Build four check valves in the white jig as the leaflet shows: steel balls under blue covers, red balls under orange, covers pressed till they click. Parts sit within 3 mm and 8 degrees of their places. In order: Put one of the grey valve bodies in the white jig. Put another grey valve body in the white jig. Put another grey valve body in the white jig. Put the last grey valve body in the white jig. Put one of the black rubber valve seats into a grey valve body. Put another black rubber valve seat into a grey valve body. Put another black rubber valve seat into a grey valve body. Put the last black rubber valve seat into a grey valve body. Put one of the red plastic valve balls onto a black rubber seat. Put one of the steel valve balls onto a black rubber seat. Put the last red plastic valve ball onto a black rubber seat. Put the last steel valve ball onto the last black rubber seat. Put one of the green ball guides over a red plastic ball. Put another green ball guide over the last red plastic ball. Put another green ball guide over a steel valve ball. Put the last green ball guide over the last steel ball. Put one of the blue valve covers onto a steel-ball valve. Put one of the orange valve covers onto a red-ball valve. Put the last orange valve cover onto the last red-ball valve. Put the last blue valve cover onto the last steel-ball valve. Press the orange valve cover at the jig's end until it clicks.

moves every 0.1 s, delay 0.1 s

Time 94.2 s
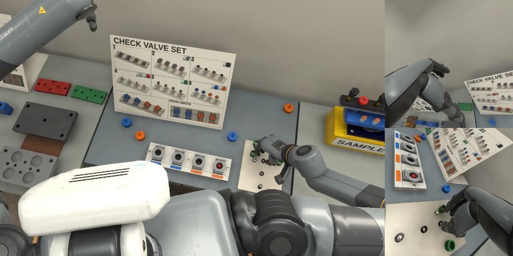C566 R559746334500600501442499581024t517527623i525567625m506567625r487540567e605636260 L437631389500600501521501402096t517513622i529394623m506393625r482393621e381623308

R497500501500482500500
R497500500500482500500
R497500500499482500500
R498501500499482500500e500506507
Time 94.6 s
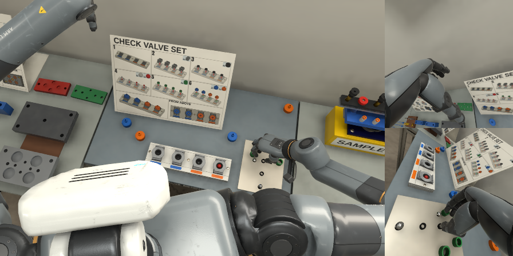C566 R558746334500600501422500562024t517527623i525567625m506567625r487540567e605638263 L437631389500600501521501402096t517513622i529394623m506393625r482393621e381623308

R497501500500482500500
R497501500500482500500
R497500500500482500500
R497500500500482500500
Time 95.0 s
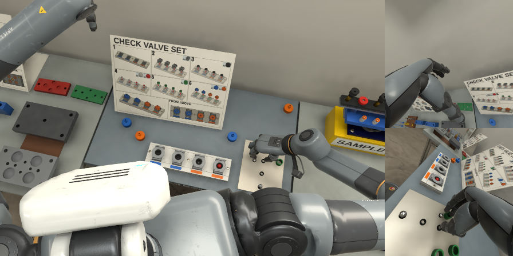C566 R556746334500600501408500538024t517527623i525567625m506567625r487540567e605641266 L437631389500600501521501402096t517513622i529394623m506393625r482393621e381624308

R497501500500482500500
R498501501499482500500
R497501500499482500500
R497501500500482500500
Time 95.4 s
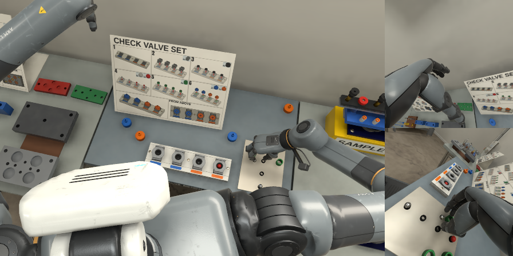C566 R555747334500600500401500511024t517527623i525567625m506567625r487540567e604643272 L437631389500600501521501402096t517513622i529394623m506393625r482393621e381624308

R497501500500482500500
R497500500500482500500
R498501500500482500500
R498502499500482500500
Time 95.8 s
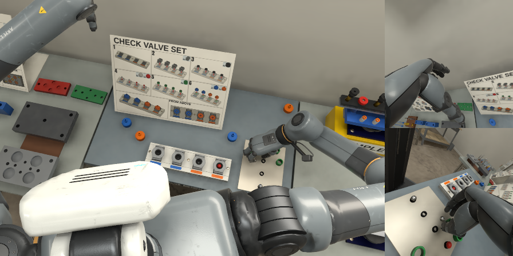C566 R554747334500600501401500483024t517527623i525567625m506567625r487540567e603647277 L437631389500600501521501402096t517513622i529394623m506393625r482393621e381624308

R498502500500482500500
R498502500499482500500
R499503500499482500500
R499503500500483500500
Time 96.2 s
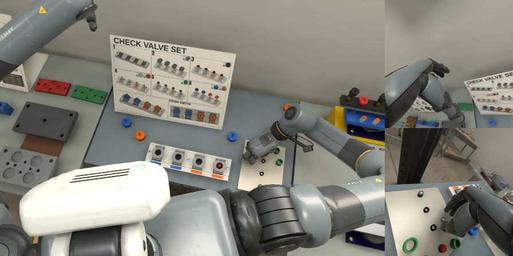C566 R553749334499600500410500457024t517527623i525567625m506567625r487540567e601651282 L437631389500600501521501402096t517513622i529394623m506393625r482393621e381624308

R499501500500490500500
hold
hold
R500500500500500500500
